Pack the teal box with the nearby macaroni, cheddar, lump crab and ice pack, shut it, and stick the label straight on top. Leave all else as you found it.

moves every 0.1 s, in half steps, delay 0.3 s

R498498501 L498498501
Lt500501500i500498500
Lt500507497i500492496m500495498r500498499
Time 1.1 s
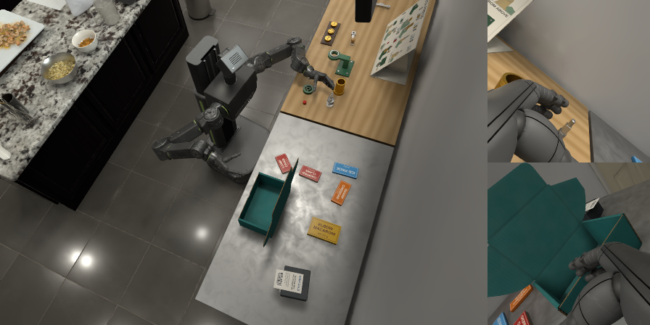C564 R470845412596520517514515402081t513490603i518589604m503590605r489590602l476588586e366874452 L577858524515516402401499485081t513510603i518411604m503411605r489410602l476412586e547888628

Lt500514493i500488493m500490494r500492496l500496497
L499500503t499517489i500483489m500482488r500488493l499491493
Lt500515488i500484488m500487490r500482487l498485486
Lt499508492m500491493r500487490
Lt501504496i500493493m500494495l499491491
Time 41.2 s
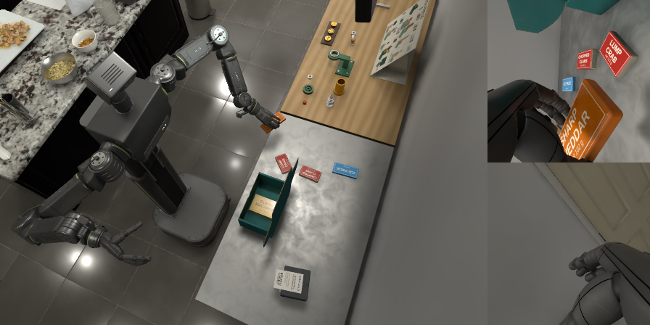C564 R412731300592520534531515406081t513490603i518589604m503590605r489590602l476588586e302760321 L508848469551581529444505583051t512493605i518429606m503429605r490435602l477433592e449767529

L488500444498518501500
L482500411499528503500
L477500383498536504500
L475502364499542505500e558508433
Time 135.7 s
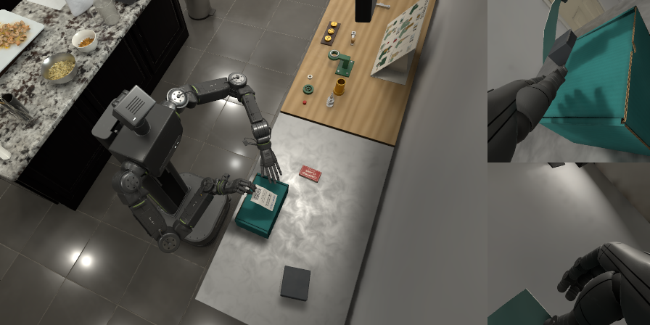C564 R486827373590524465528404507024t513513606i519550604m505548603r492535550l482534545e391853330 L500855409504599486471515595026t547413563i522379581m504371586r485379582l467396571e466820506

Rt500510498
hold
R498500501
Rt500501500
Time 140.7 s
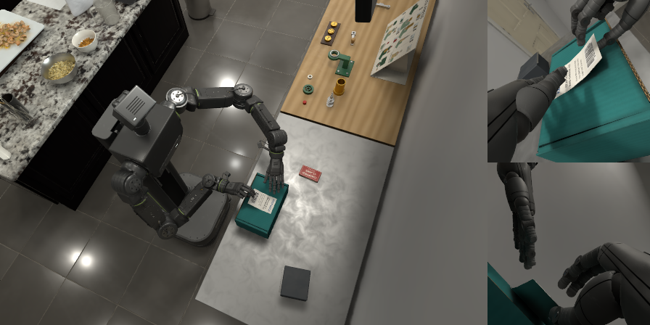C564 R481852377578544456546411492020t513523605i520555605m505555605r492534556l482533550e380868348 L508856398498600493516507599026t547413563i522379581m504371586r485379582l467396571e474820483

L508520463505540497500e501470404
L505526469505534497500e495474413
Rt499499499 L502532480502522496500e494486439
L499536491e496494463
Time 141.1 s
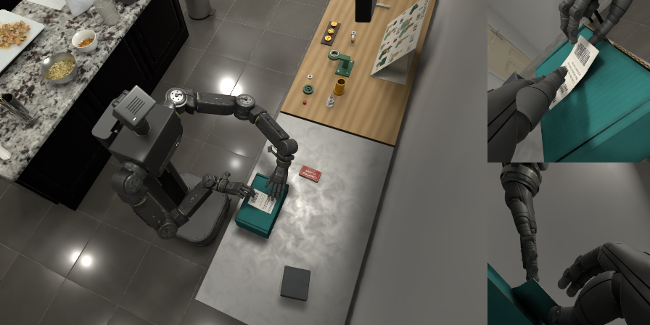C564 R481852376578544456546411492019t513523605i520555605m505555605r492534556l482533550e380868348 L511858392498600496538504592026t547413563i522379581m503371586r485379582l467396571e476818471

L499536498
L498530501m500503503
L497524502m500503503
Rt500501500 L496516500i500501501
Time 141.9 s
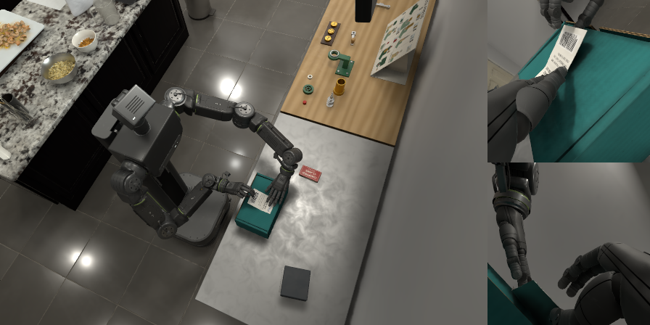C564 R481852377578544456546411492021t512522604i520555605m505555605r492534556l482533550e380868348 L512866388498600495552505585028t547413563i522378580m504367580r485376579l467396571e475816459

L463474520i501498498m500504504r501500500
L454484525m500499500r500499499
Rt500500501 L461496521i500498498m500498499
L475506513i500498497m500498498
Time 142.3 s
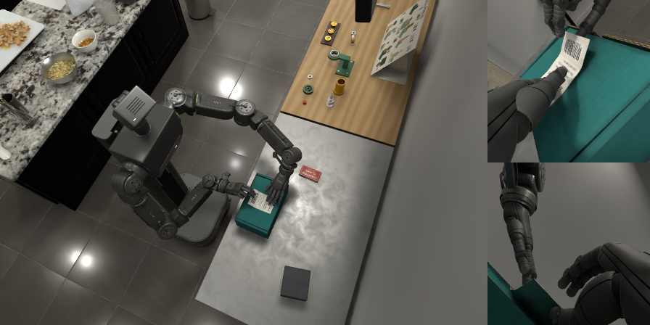C564 R482852376578544456546412492020t513523604i520555605m505555605r492534556l482533550e380868348 L510862388499600498552503585023t547413563i523382584m504373587r485379583l467396571e476812462

L489516504m500499499r500500499
L494526501i500499498m500498498r500499499
L496538500m500499498r500500499
L496544500i500499498
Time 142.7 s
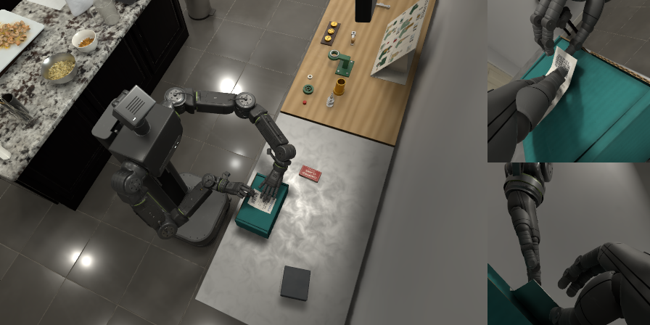C564 R481852377578544456546411492020t512523605i520555605m505555605r492534556l482533550e380868348 L504861391499600498552502585025t547413563i523379581m504372587r485378582l467396571e477812471

Rt500501499 L496538500i500499499m500501501r500501501
Li500501501
Rt501504498 Li500501501m500503503r500501502
Rt501504499 L496518498510502497500i500501501r501503504
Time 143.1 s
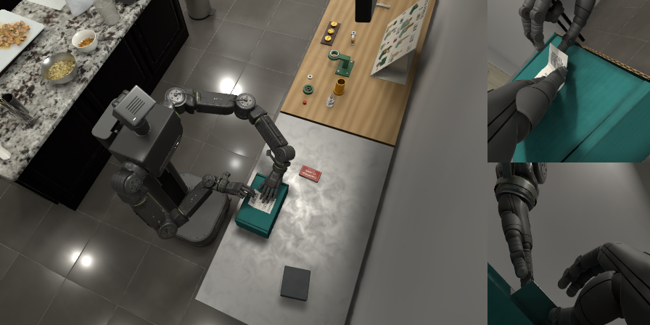C564 R481852376578544456546411492022t512521605i520555605m505555605r492534556l482533550e380868348 L504865391499600497552504585027t547413563i523379581m504368582r485377580l467396571e476815471

Rt501504499 Li500502502m500505506r501505506
Rt501504499 Li500504504m500506507
Rt501503499 Lm501506507r501506507
R499500498501500502500t500499500 L496516498m501507507
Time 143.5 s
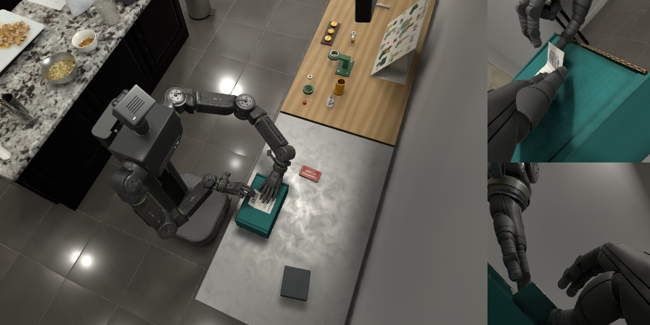C564 R482852377578544456546411492021t512522604i520555605m505555605r492534556l482533550e380868348 L504867392497600493552508585029t547413563i522376577m503366579r485375577l467396571e476817471

R499500498502500508500t500498501 Li501504504m501507507r501506507
R497500499504500511500
R495500499505500513500 Li501504505m501508508r501507508
R493500500507500512500 Li500505506m501509509
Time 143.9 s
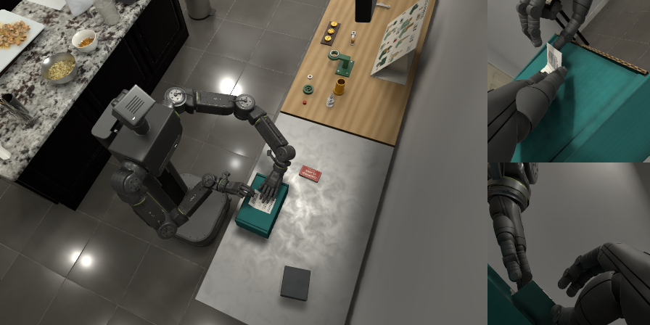C564 R481852377578544456546411492018t513525604i520555605m505555605r492534556l482533550e380868348 L504867391497600493552508585029t547413563i522377578m503366580r485376578l467396571e476817471

R494500501507500512500 Lm501510511r501508509
R494500501506500510500e495508519 Li500505506
R494500501506500510500 Li500505507m500510512r501508509
R494500501505500509500e491510524 Li500506507r501509510
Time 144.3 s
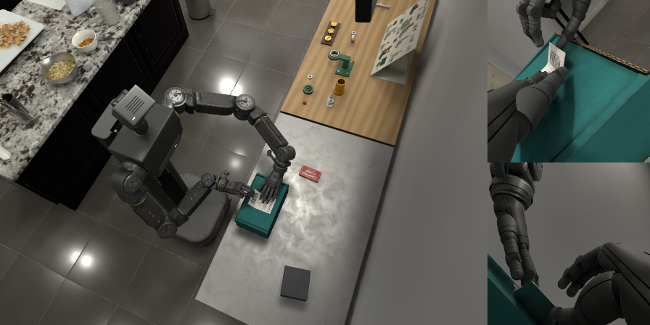C564 R480852377574552457552416489020t513523605i520555605m505555605r492534556l482533550e381868349 L504867391497600493552508585028t547413563i523378578m504368579r485376578l467396571e476817470

R492500502505500509500 Lm500511512
R489498502504500507500 Li500507508m501511512r501510510
R489498504504500507500e494508517 Lm501511513r501510510
R489500504502500508500e490510522 Lm501512513
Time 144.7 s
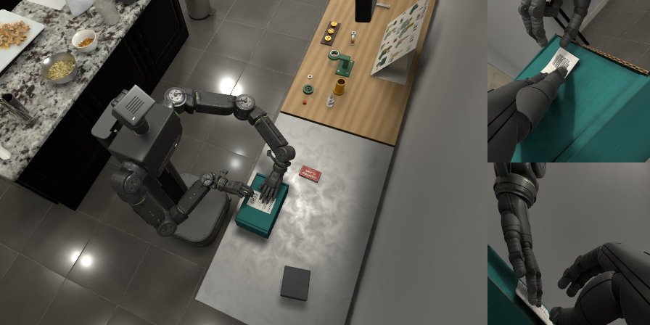C564 R479852378571557459557419487020t513523605i520555605m505555605r492534556l482533550e379870352 L504867391497600493552508585027t547413563i523378580m504368580r485377580l467396571e476817470

R490500503e489512525 Lr501510510
Re491508520
R497500499501502502500 Lm500512513
Li500505506r502510510
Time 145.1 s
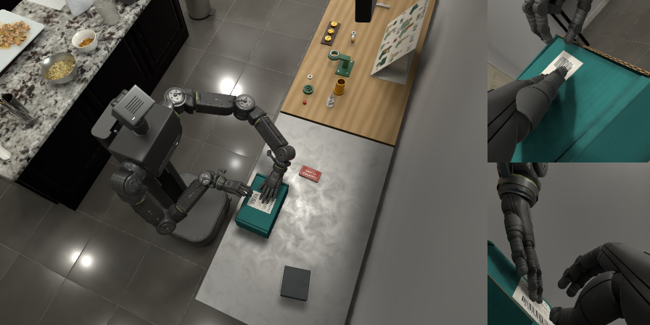C564 R478852378569561460561422485020t513523605i520555605m505555605r492534556l482533550e378871355 L504866391497600492552508585027t547413563i523379581m504369582r485378581l467396571e476817470

Lm500513513
R499500498500500500500 Li500505505m501514514
Li500506506m501514515
R496498498t500497500i500503500m500503500 L498518501i500505505m501514515
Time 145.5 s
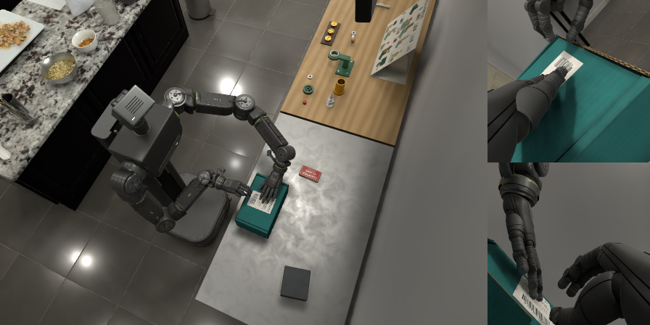C564 R477852379568562460562423485020t513523605i520555605m505555605r492534556l482533550e377872357 L504866391497600492552509585027t547413563i523379581m504369583r485378581l467396571e476817470

R485492498500498496500t500492500i500509500m500509500 L498502504m500516515
R471484494498496489500t500486500i500514500m500514500 L498486504i500504504
R460478487498494485500t500483500i500517500m500517500 L498476504m501516515e504470500
R456472480498492480500t500482500i500518500m500518500 L494474506i500502501m501513512
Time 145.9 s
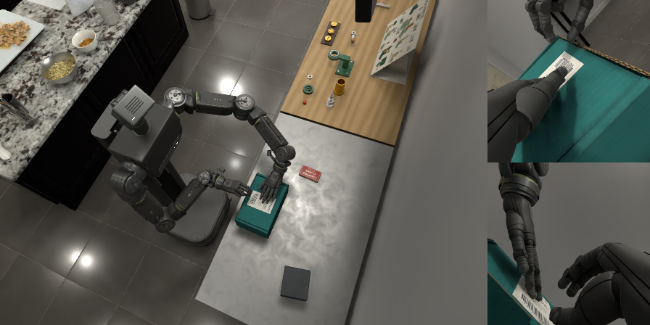C564 R477852378568562460561423485023t513522605i520557605m505557605r492534556l482533550e376872356 L504866391496600492552509585025t547413563i522381584m504370584r485379583l467396571e476816470

R455472471498492480500t500481499i500518500m500518500 L481480511507494496500i500500498m501512510r501505505
R459470462497492479500t500484498i500514499m500516500 L465490519502486499500i500495495r499497497
R460470452497492479500i500508499 L440500528498476501500i500494493m500505504r499494494
R459468443497492479500i500503499 L424506533495468503500m500502501r499493493
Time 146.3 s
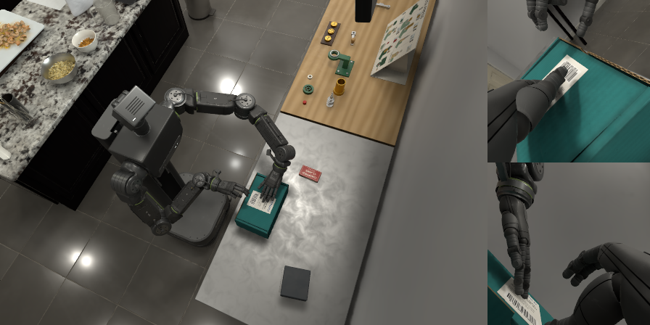C564 R471848376574556462555418487062t512503605i520578605m505577605r492534556l482533550e369871350 L503862391498600496552505585017t547413563i522387590m504379594r487387591l467396571e477813472

R456466430497490476500e435460422 L429516528495470503500m501500499r499494493
R453466421497490476500e429450416 L448524519498478504500i500497496m501498498r499496496
R450464411496490474500e421438414 L469536511499488503500m502498498e494508522
R447466403496490474500e414430418 L484544505501494502500m502499499
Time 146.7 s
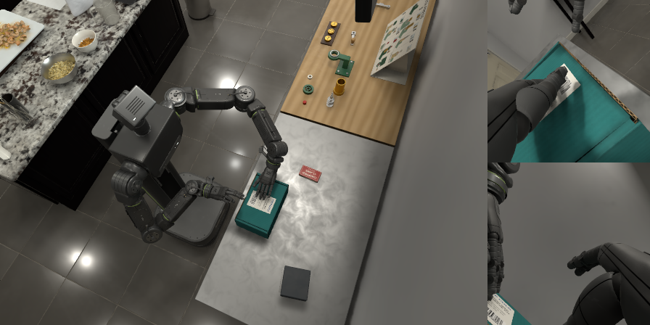C564 R465843368582546465546411491081t512490603i520589604m505590605r492534556l482533550e359867340 L494862395498600494540506591017t547413563i522384586m503383597r486382585l467396571e475813486

R445464395495490473500e409416421 L489540502m503501501
R445466395496490474500e416410429 L493528500504498500500m503501501
R459474422498492480500 L495512499i501498497m503503504
R478486455 L495494499
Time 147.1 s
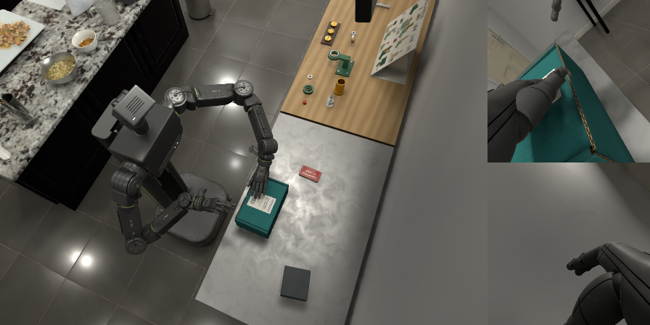C564 R457837353590533470533406495081t512489603i520587605m505590605r492534556l482533550e345856325 L490866397497600491532510594023t547413563i522382585m502372586r485378582l467396571e474815490

L493470500508498498500i502498498m503504505
L492448502508494498500i502498497m503505506
L492434510506490499500
L491434520504486500500i500498497m499499499
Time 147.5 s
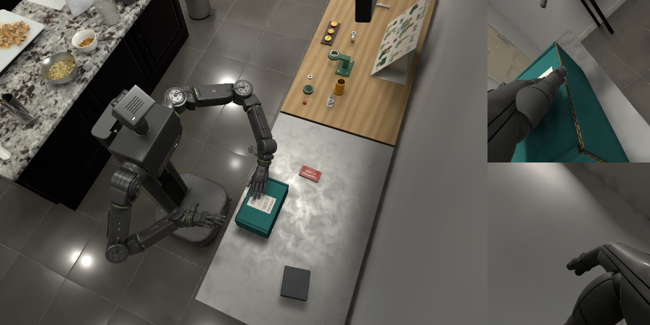C564 R451832341594523474523403497081t512489603i520587605m505590605r492534556l482533550e338847318 L489867397497599490531511595025t547413563i521380583m503370584r485378581l467396571e474815491

L494438536503480501500i500499498m498497497
L496442551502472499500
L500444570503464501500i500499498e476458577
L500444586503458501500i500498497
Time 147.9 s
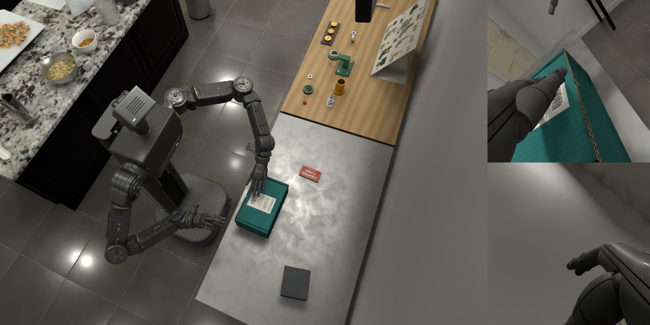C564 R451832340594523474523403497081t512489603i520587605m505590605r492534556l482533550e338847318 L488856398498600493525508597024t547413563i523380583m505373588r485378582l467396571e474809495

L500446602503452501500
L501448616503446501500
L502450629504442500500
L503454631505440501500
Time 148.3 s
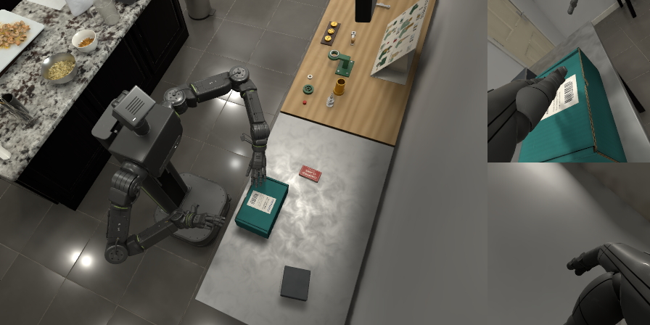C564 R452832341594523474523403497081t512489603i520587605m505590605r492534556l482533550e338847318 L488848408499600494508506600024t547413563i523381584m504371586r485378582l467396571e470803505

L502466597503456501500
L499482554
hold
L499500503503498501500
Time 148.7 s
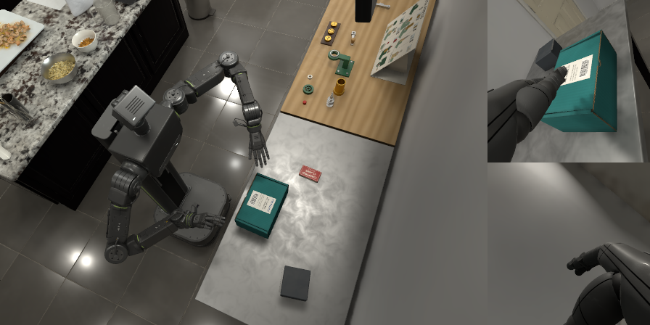C564 R452832341594523474523403497081t512489603i520588605m505590605r492534556l482533550e338847318 L488839431501600496471505596024t547413563i523381584m504371586r485378582l467396571e455799526

L500500500
hold
hold
hold
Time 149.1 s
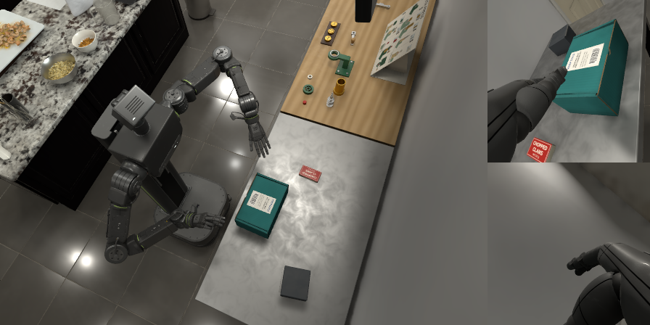C564 R452832341594523474523403497081t512489603i520588605m505590605r492534556l482533550e338847318 L488838435501600496465504594024t547413563i523381584m504371586r485378582l467396571e453798528

hold
R497500502
hold
hold
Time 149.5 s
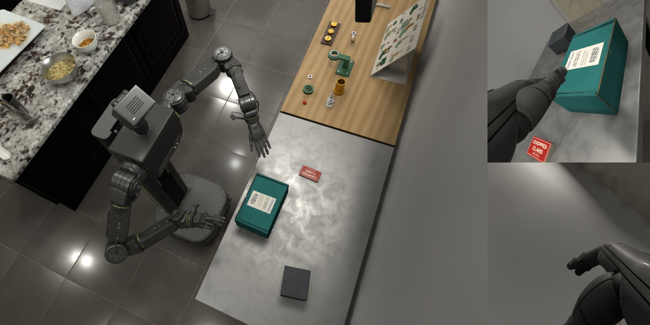C564 R452832341594523474523403497081t512489603i520588605m505590605r492534556l482533550e338847318 L488838435501600497465504594024t547413563i523381584m504371586r485378582l467396571e453798528

hold
hold
hold
hold
hold
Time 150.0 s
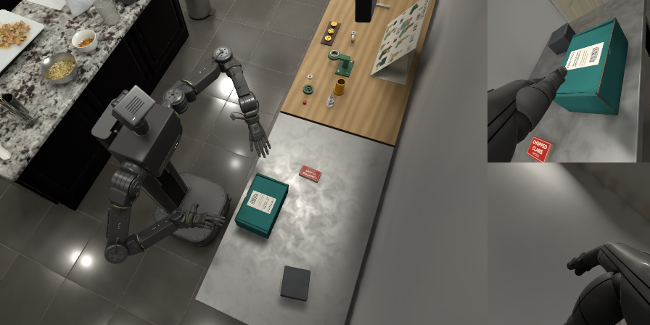C564 R451832341594523474523403497081t512489603i520588605m505590605r492534556l482533550e338847318 L488838435501600497465504594024t547413563i523381584m504371586r485378582l467396571e453798528

hold
hold
hold
hold
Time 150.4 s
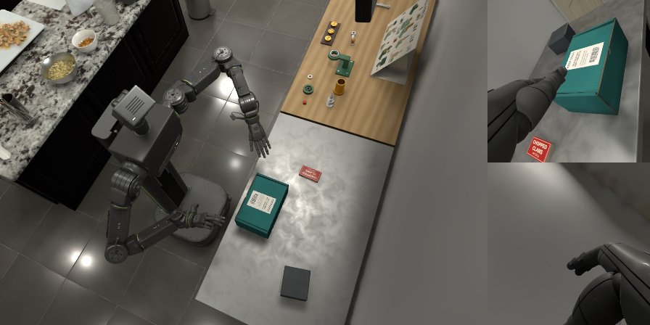C564 R451832341594523474523403497081t512489603i520588605m505590605r492534556l482533550e338847318 L488838435501600497465504594024t547413563i523381584m504371586r485378582l467396571e453798528

hold
hold
hold
hold
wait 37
done
